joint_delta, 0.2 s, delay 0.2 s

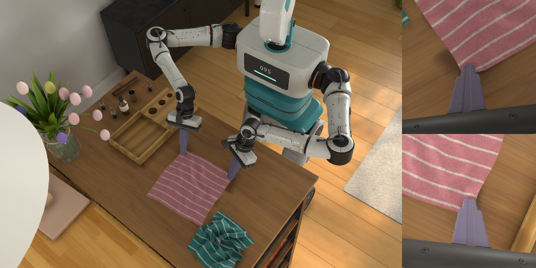R joints 101 46 -105 115 -104 67 -126, 501 -157 957, 37 12 -92, 31 -95 0, 0. L joints 94 34 -95 112 75 -75 59, 482 75 956, 32 -13 -94, -37 -93 1, 0. Torso joints 378. Base. Camera 1119 608 2344, -42 -44 -80, -63 77 -9

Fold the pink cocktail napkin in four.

R501507498534497524554501 L498499498499501500500501 B500500500
